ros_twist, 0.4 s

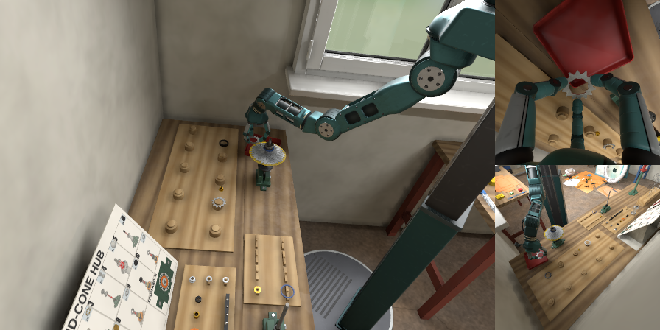R 619 12 90, 0 0 -100, -86 51 0, 44, tips 0 -27 151, 28 16 153, -28 16 153. Base. Camera -42 929 914, 45 -61 -66, -74 -66 11

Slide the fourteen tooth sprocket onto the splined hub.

twist: {linear: {x: -0.016, y: 0.014, z: 0.039}, angular: {x: 0.00, y: 0.00, z: 0.01}}
gripper: {position: 0.029}
thumb: {thumb_x: 0.000, thumb_y: 0.000, thumb_z: 0.000}
index: {index_x: 0.000, index_y: 0.000, index_z: 0.000}
middle: {middle_x: 0.000, middle_y: 0.000, middle_z: 0.000}
cmd_vel: {linear: {x: 0.001, y: 0.000}, angular: {z: 0.000}}
